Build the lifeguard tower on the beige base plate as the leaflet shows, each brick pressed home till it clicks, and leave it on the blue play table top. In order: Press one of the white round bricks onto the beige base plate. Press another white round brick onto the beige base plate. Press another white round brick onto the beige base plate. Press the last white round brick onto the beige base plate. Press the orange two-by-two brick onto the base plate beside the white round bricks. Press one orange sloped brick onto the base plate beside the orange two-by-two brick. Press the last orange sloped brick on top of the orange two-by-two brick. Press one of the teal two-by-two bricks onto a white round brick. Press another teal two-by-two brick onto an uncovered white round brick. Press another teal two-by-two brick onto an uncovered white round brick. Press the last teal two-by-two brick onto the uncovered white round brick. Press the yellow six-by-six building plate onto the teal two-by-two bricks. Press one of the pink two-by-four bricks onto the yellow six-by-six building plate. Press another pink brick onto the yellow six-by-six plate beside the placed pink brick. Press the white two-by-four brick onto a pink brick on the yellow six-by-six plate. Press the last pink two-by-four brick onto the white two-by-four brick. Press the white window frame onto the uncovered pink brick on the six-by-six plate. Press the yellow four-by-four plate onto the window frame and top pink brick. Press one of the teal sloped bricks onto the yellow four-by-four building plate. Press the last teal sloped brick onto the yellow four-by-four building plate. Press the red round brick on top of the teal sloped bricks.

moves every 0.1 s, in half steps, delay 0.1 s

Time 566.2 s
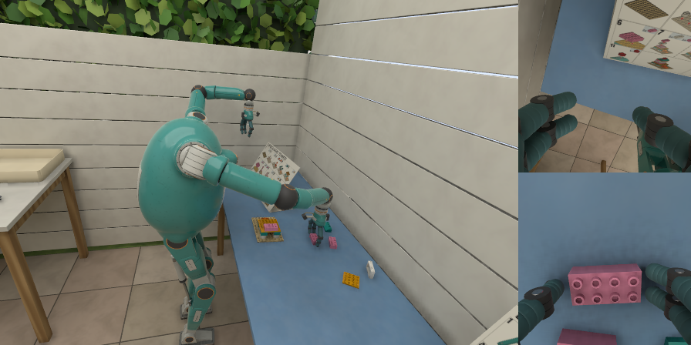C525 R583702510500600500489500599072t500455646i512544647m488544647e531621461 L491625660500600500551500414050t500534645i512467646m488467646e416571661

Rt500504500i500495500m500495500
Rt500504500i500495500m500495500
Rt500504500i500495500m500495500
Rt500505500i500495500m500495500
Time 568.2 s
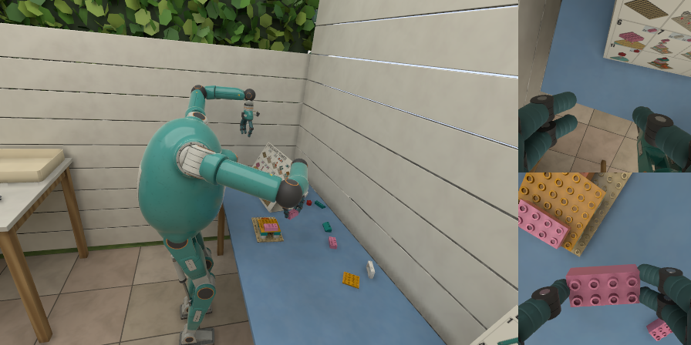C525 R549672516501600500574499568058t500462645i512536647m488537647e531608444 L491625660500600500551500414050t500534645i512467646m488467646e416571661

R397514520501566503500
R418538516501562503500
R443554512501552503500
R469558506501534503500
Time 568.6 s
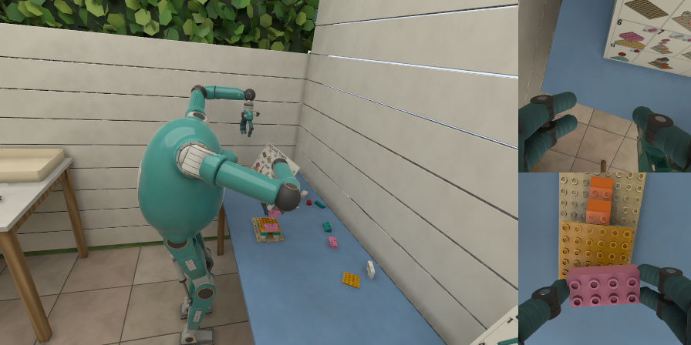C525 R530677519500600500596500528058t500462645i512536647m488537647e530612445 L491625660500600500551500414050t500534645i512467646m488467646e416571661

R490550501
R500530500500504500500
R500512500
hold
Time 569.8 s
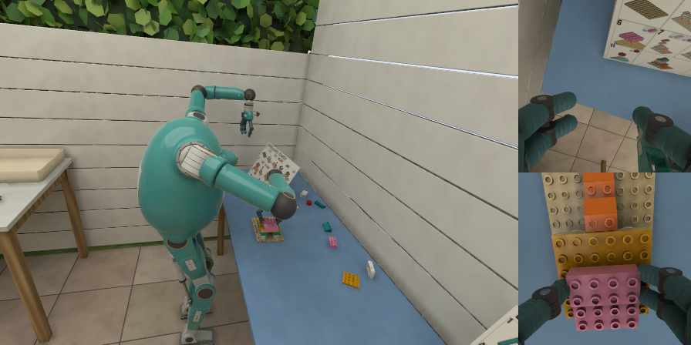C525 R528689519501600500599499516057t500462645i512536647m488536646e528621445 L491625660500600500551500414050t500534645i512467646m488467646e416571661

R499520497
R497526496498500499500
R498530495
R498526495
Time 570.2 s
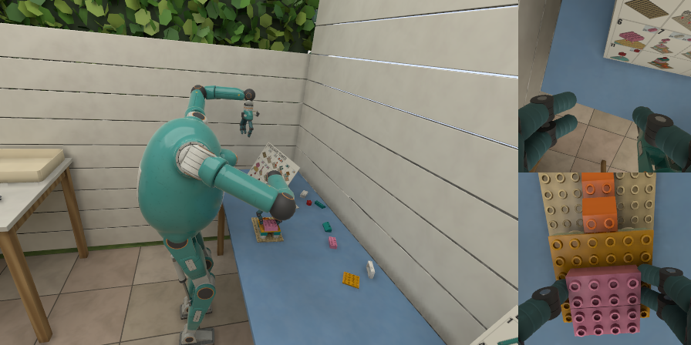C525 R528690519502600500599498516057t500462645i512536646m488537646e528621445 L491625660500600500551500414050t500534645i512467646m488467646e416571661

R498526495
hold
hold
R499514497500500500500
R500502500t500522495i500482497m500482497
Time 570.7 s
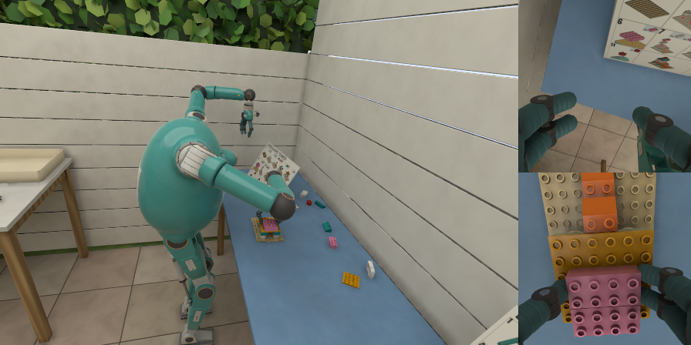C525 R528690519502600500599498516057t500462645i512536646m488536646e528622445 L491625660500600500551500414050t500534645i512467646m488467646e417572661

R500500500t500508499i500494499m500494499
Rt500499500i500501500m500501500
Rt500498500i500502500m500502500
Rt500497500i500503500m500503500
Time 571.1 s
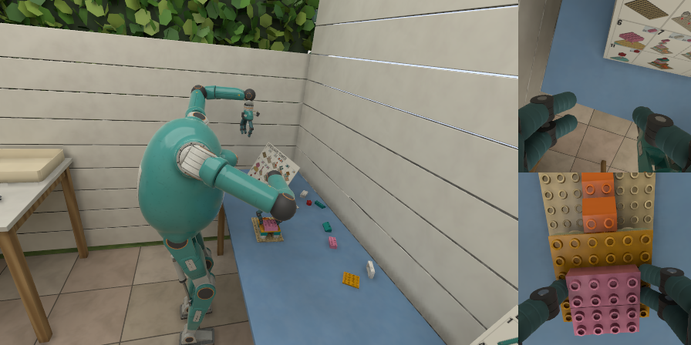C525 R528690519502600500599498516061t500460645i512538647m488538646e528622445 L491625660500600500551500414050t500534645i512467646m488467646e416571661

Rt500497500i500504500m500504500
Rt500492500i500508500m500508500
Rt500494500
Rt500496501m500504500
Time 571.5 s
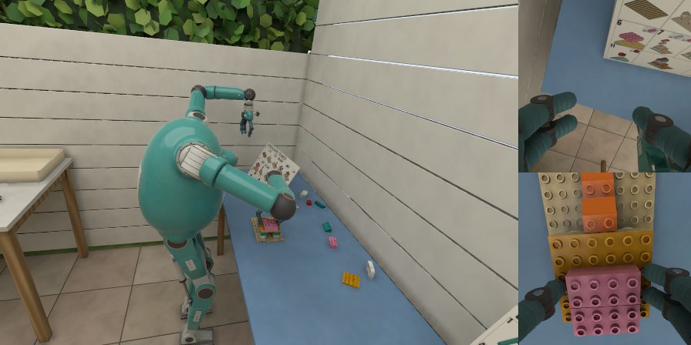C525 R528690519502600500599498516072t500454645i512544647m488544646e528622445 L491624660500600500551500414050t500534645i512467646m488467646e416571661

hold
R500496500
R500468500e506476497
R504440493500502500500e509458489
R523434463500506500500
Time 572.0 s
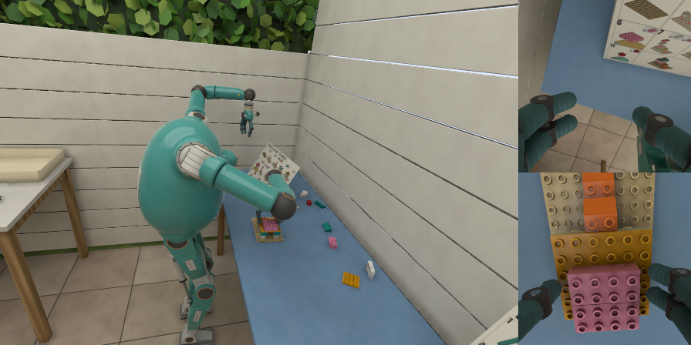C525 R528687519502600500599498516077t500452646i512547647m488546646e528620445 L491625660500600500551500414050t500534645i512467646m488467646e416571661

R542448430500508500500
R554470409500510500500
R554490400501510503500
R553502397501510503500
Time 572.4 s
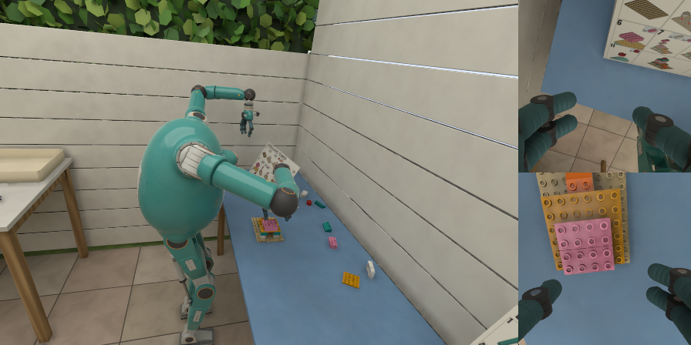C525 R535676506502600500599498511077t500452646i512547647m488546646e525610432 L491625660500600500551500414050t500534645i512467646m488467646e416571661

R553508397500510500500
R552512396498510499500
R553514394500510500500
R552516396500512500500e463476456
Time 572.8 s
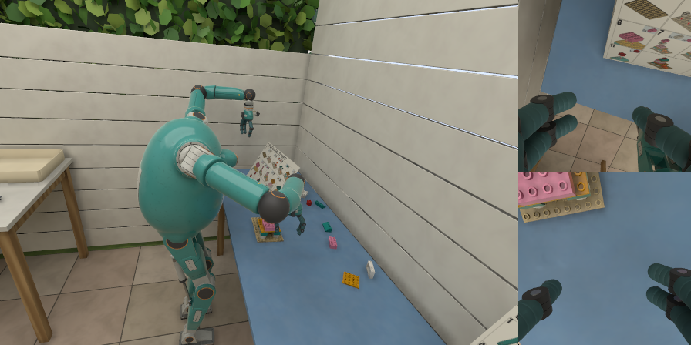C525 R546677484501600500600499503077t500452646i512547647m488546646e516605417 L491625660500600500551500414050t500534645i512467646m488467646e416571661

R549516397499512502500
R551516398500510500500
R552518396498510499500
R552522396498510499500
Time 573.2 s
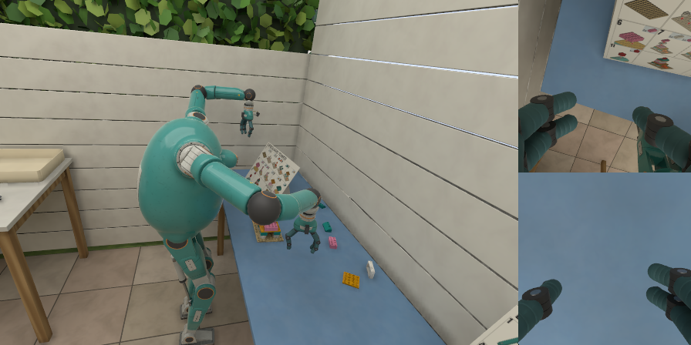C525 R557681462500600501600500495077t500452646i512547647m488546646e508601409 L491625660500600500551500414050t500534645i512467646m488467646e416571661

R551522398500510500500
R551524398500510500500
R550524399498510499500
R547524407498510499500
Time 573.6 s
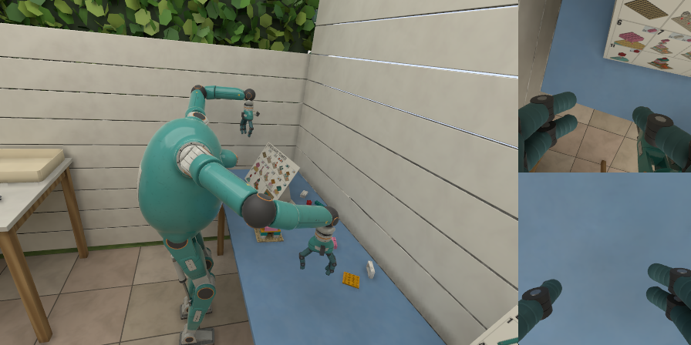C525 R568685439500600501599500488077t500452646i512547647m488546646e506602406 L491625660500600500551500414050t500534645i512467646m488467646e416571661

R543522416500508500500
R537520429500506500500e518516517
R529516445498504499500
R517508470
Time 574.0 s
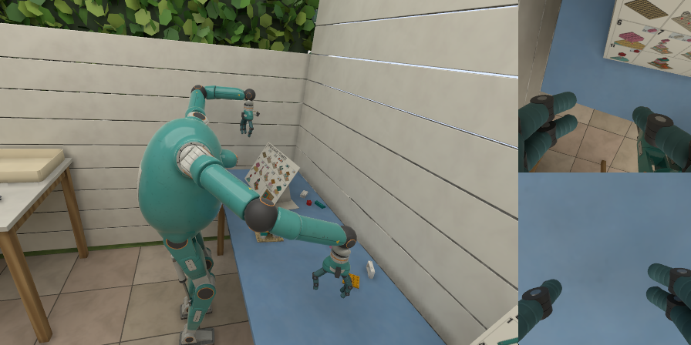C525 R577690421499600501598501482077t500452646i512547647m488546646e508607409 L491625660500600500551500414050t500534645i512467646m488467646e416571661

R504504489
hold
hold
hold
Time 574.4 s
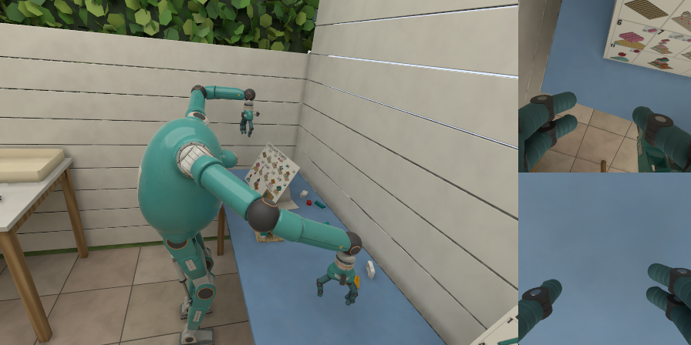C525 R579691417500600500598500481077t500452646i512547647m488546646e509608410 L491625660500600500551500414050t500534645i512467646m488467646e416571661

B500500504
B500499512
B500498521
B499498529
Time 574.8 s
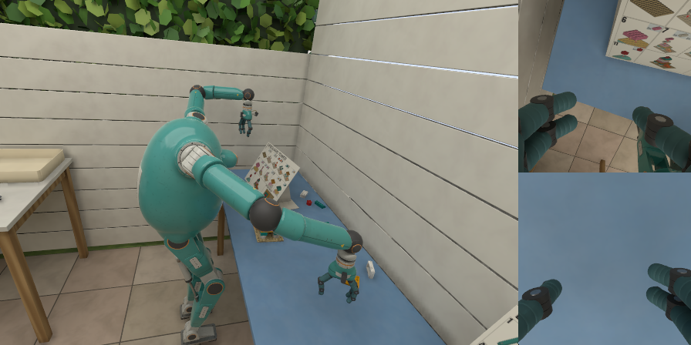C525 R582691420500600500599500483077t500452646i512547647m488546646e511608411 L488625661500600500553500415050t500534645i512467646m488467646e414572661

B499498537
B499497544
B499496551
B499496558
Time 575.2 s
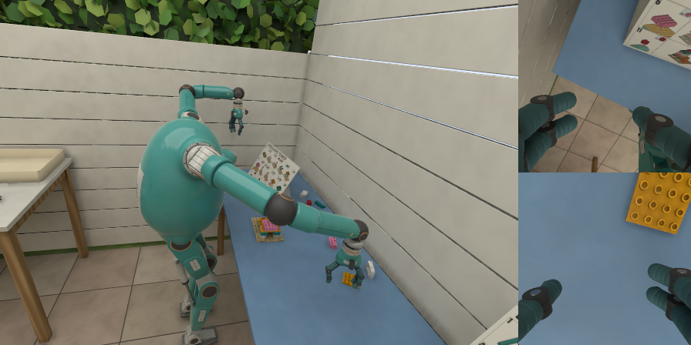C525 R593691437500600500600500495077t500452646i512547647m488546646e523608419 L472625665500600500563500422050t500534645i512467646m488467646e400571657

B499496565
B499495570
B499495574
R500500500 B499495577
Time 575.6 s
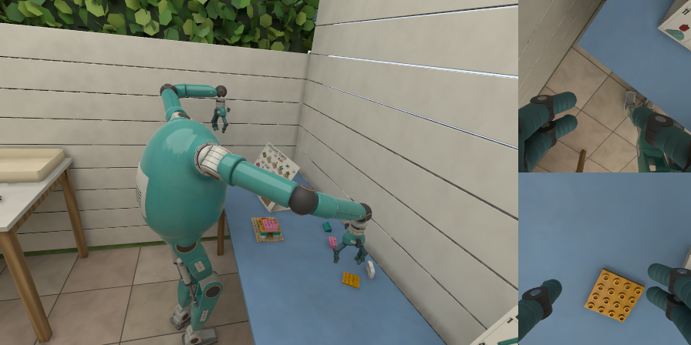C525 R608691468500600500599500515077t500452646i512547647m488546646e541608435 L444625668500600500577500436050t500534645i512467646m488467646e376571646

B498494579
B498494582
B499494584
B499494584
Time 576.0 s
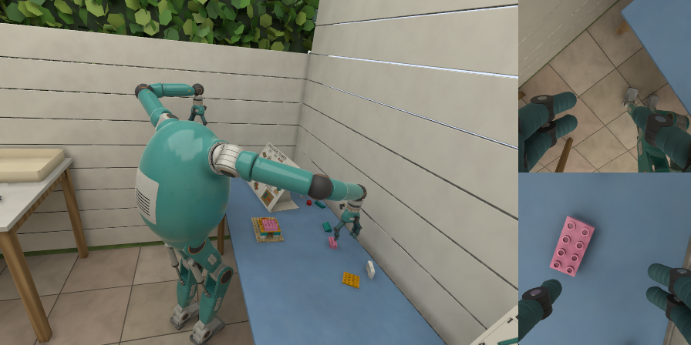C525 R616691508500600500593500538077t500452646i512547647m488546646e560608460 L410625663500600500590500456050t500534645i512467646m488467646e350571626

B499494583
B499495581
B498495579
B498495576
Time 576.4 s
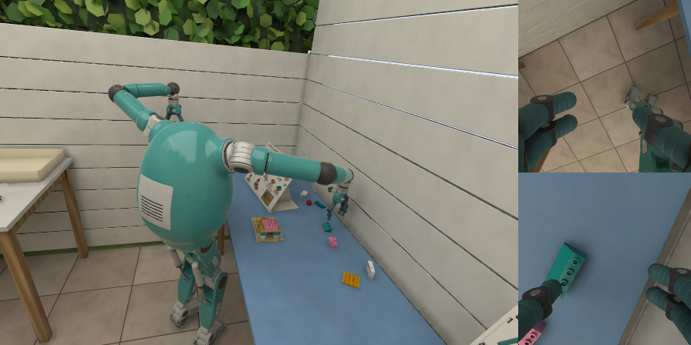C525 R616691551500600500581500559077t500452646i512547647m488546646e572608491 L377625650500600500598500480050t500534645i512467646m488467646e328571600

B499495571
B499495567
B499495562
B499496555
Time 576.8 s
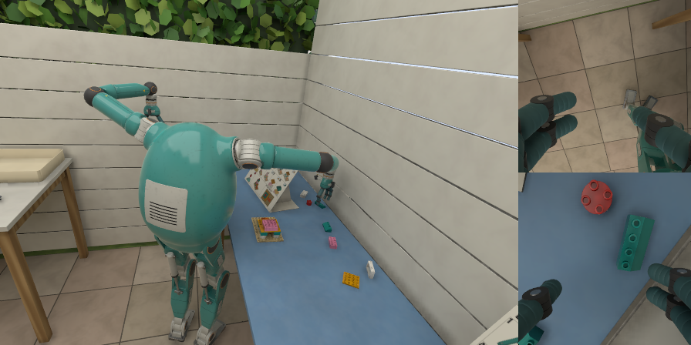C525 R606691586500600500566500575077t500452646i512547647m488546646e577608519 L353625633500600500600500500050t500534645i512467646m488467646e314571572

B499497548
B499497541
B499498533
B500498525
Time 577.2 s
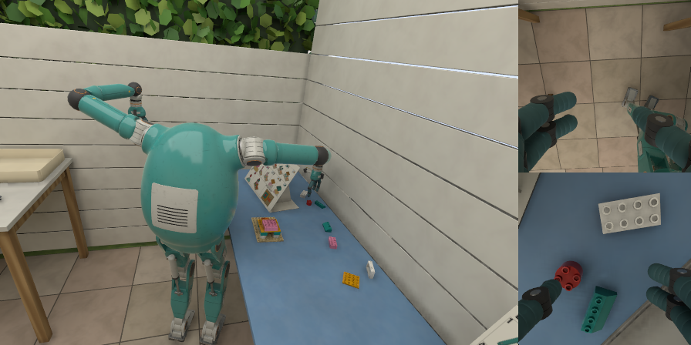C525 R596691607500600500555500583077t500452646i512547647m488546646e576608538 L338625619500600500599499514050t500534645i512467646m488467646e309571553

B500499516
B500500508
hold
hold
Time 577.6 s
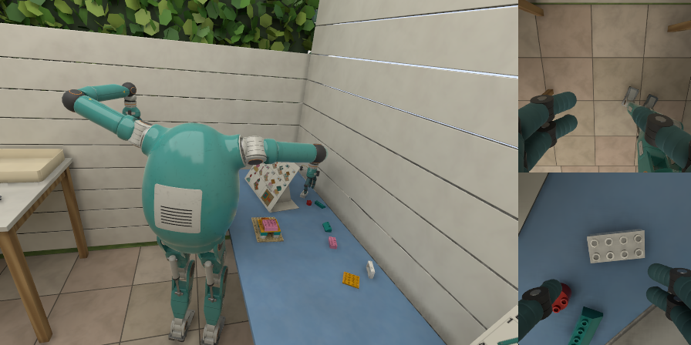C525 R593691614500600500552500585077t500452646i512547647m488546646e575608545 L335625615500600500598500518050t500534645i512467646m488467646e308571545

hold
hold
R488502524500494500500
R475508545500490500500
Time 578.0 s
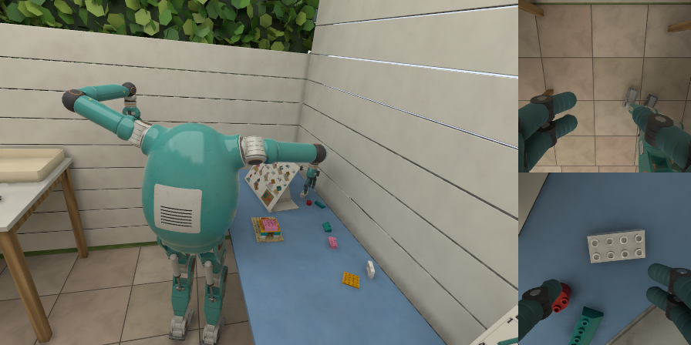C525 R593691614500600500552500586077t500452646i512547647m488546646e575608545 L335625615500600500598500518050t500534645i512467646m488467646e307572545

R478528539500492500500
R491546517
R500550502
R500540500t500505500i500496500m500495500
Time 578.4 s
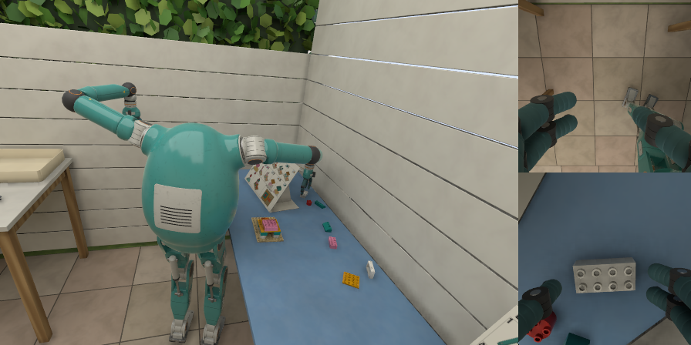C525 R589698620499600500548500588077t500452646i512547647m488546646e571613552 L335625615500600500598500518050t500534645i512467646m488467646e307572545

R500522500i500495500
Rt500505500i500495500m500495500
Rt500504500i500495500m500495500
Rt500504500i500495500m500495500
Rt500505500i500495500m500495500
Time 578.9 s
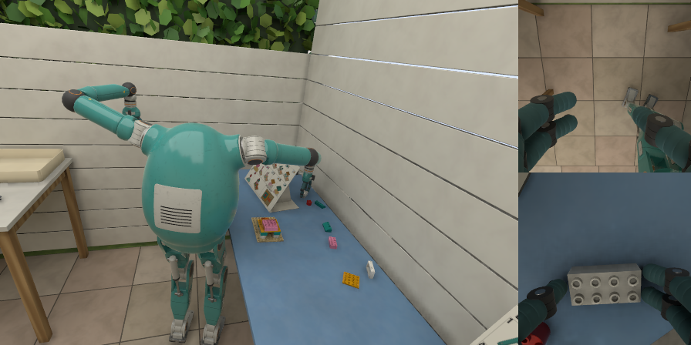C525 R589702620500600500548500588066t500458646i512541647m488541646e569616553 L335625615500600500598500518050t500534645i512467646m488467646e307571545

Rt500505500i500495500m500495500
Rt500499500i500499500m500500501
Rt500507499i500495500m500495500
Rt500516497i500489498m500489498
R500496500t500522495i500484497m500484497
R500476500
R498452502t500521495i500484497m500483497
